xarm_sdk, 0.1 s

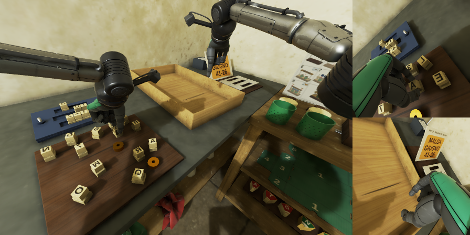R 792 -257 162, -1 -2 -100, 92 -40 0, 20, tips 16 22 124, 15 71 126, 7 43 74, -10 41 66, -22 39 60. L 616 93 41, -1 0 -100, -81 -59 0, 9, tips 15 -28 124, 15 -62 126, 7 -43 74, -10 -40 66, -22 -39 60. Base. Head -10 14. Camera 260 -17 328, 79 -18 -58, -17 -98 7
right.set_servo_cartesian([792.2, -257.0, 162.0, -179.8, 1.2, 66.4])
right.set_gripper_position(177)
right.move_thumb(15.5, 22.2, 124.2)
right.move_index(14.7, 71.4, 125.8)
right.move_middle(6.6, 43.2, 74.1)
right.move_ring(-9.6, 40.7, 66.2)
right.move_little(-21.5, 39.0, 59.5)
left.set_servo_cartesian([615.5, 92.9, 41.1, 179.8, 0.5, -53.9])
left.set_gripper_position(82)
left.move_thumb(15.1, -28.5, 124.0)
left.move_index(15.5, -62.3, 125.6)
left.move_middle(6.6, -43.2, 74.4)
left.move_ring(-10.2, -40.3, 65.9)
left.move_little(-21.8, -39.5, 59.6)
base.move(0.0, 0.0, 0.0)
head.move(-10.4, 14.2)

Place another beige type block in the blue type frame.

right.set_gripper_position(181)
right.move_thumb(15.7, 21.6, 124.2)
right.move_index(14.6, 71.1, 125.7)
right.move_middle(6.5, 43.3, 74.3)
right.move_ring(-9.6, 40.7, 66.3)
right.move_little(-21.4, 39.0, 59.6)
left.set_gripper_position(0)
left.move_thumb(15.0, -32.5, 124.0)
left.move_index(15.5, -58.5, 125.6)
left.move_middle(6.5, -43.3, 73.8)
left.move_ring(-10.3, -40.4, 65.3)
left.move_little(-21.1, -39.6, 58.9)
base.move(0.0, -0.2, 0.0)
